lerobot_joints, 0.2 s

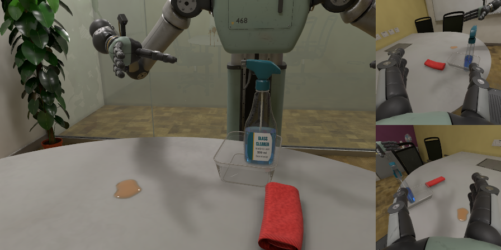R joints -21 38 45 132 -64 19 146, 447 -280 277, 65 74 -17, 76 -65 2, 126, tips 0 -75 145, 23 74 147, 0 74 147, -23 74 147. L joints -12 53 32 114 -64 36 125, 473 297 282, 44 -89 -15, -89 -40 -24, 126, tips 0 76 145, 23 -74 147, 0 -74 147, -23 -74 147. Torso joints 673. Camera 1219 -25 392, -92 -19 -34, -19 98 -3
{"right_j1.pos": -21.2, "right_j2.pos": 38.4, "right_j3.pos": 44.7, "right_j4.pos": 132.0, "right_j5.pos": -63.7, "right_j6.pos": 18.7, "right_j7.pos": 146.3, "right_grip.pos": 100, "right_thumb_x.pos": 0.0, "right_thumb_y.pos": -75.3, "right_thumb_z.pos": 145.1, "right_index_x.pos": 23.0, "right_index_y.pos": 73.6, "right_index_z.pos": 146.8, "right_middle_x.pos": 0.0, "right_middle_y.pos": 73.6, "right_middle_z.pos": 146.8, "right_ring_x.pos": -23.0, "right_ring_y.pos": 73.6, "right_ring_z.pos": 146.8, "left_j1.pos": -12.2, "left_j2.pos": 53.4, "left_j3.pos": 31.9, "left_j4.pos": 114.1, "left_j5.pos": -63.7, "left_j6.pos": 35.9, "left_j7.pos": 125.0, "left_grip.pos": 100, "left_thumb_x.pos": 0.0, "left_thumb_y.pos": 75.8, "left_thumb_z.pos": 144.8, "left_index_x.pos": 23.0, "left_index_y.pos": -74.1, "left_index_z.pos": 146.5, "left_middle_x.pos": 0.0, "left_middle_y.pos": -74.1, "left_middle_z.pos": 146.5, "left_ring_x.pos": -23.0, "left_ring_y.pos": -74.1, "left_ring_z.pos": 146.5, "t1.pos": 672.6}

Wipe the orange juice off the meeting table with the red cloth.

{"right_j1.pos": -21.1, "right_j2.pos": 38.5, "right_j3.pos": 44.7, "right_j4.pos": 132.0, "right_j5.pos": -63.7, "right_j6.pos": 18.7, "right_j7.pos": 146.5, "right_grip.pos": 100, "right_thumb_x.pos": 0.0, "right_thumb_y.pos": -75.3, "right_thumb_z.pos": 145.1, "right_index_x.pos": 23.0, "right_index_y.pos": 73.6, "right_index_z.pos": 146.8, "right_middle_x.pos": 0.0, "right_middle_y.pos": 73.6, "right_middle_z.pos": 146.8, "right_ring_x.pos": -23.0, "right_ring_y.pos": 73.6, "right_ring_z.pos": 146.8, "left_j1.pos": -12.1, "left_j2.pos": 53.4, "left_j3.pos": 31.9, "left_j4.pos": 114.1, "left_j5.pos": -63.8, "left_j6.pos": 35.9, "left_j7.pos": 125.1, "left_grip.pos": 100, "left_thumb_x.pos": 0.0, "left_thumb_y.pos": 75.8, "left_thumb_z.pos": 144.8, "left_index_x.pos": 23.0, "left_index_y.pos": -74.1, "left_index_z.pos": 146.5, "left_middle_x.pos": 0.0, "left_middle_y.pos": -74.1, "left_middle_z.pos": 146.5, "left_ring_x.pos": -23.0, "left_ring_y.pos": -74.1, "left_ring_z.pos": 146.5, "t1.pos": 672.6}
